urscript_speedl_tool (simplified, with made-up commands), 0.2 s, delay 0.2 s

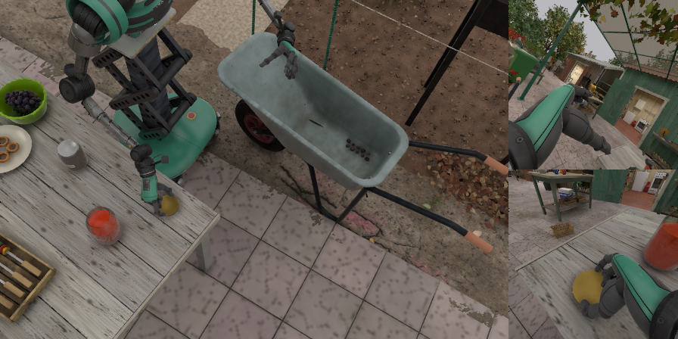R -243 1614 684, 51 85 -12, -24 0 -97, 43, tips 17 9 120, 15 90 119, 6 43 65, -10 41 58, -21 40 53. L 139 1294 1081, -61 9 -79, -70 42 58, 96, tips 15 12 123, 21 -106 124, 4 -106 125, -13 -107 122, -28 -104 102. Camera 2331, 4 89 46, 100 -5 0

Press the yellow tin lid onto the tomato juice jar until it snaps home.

right: speedl(in_tool([0.030, -0.003, -0.051, 0.00, 0.00, 0.00]), a=5)
right: rq_move(181)
right: set_thumb([0.000, 0.000, 0.000])
right: set_index([0.000, 0.000, 0.000])
right: set_middle([0.000, 0.000, 0.000])
right: set_ring([0.000, 0.000, 0.000])
right: set_little([0.000, 0.000, 0.000])
left: speedl(in_tool([0.000, 0.000, 0.000, 0.00, 0.00, 0.00]), a=5)
left: rq_move(0)
left: set_thumb([0.000, 0.000, 0.000])
left: set_index([0.000, 0.000, 0.000])
left: set_middle([0.000, 0.000, 0.000])
left: set_ring([0.000, 0.000, 0.000])
left: set_little([0.000, 0.000, 0.000])
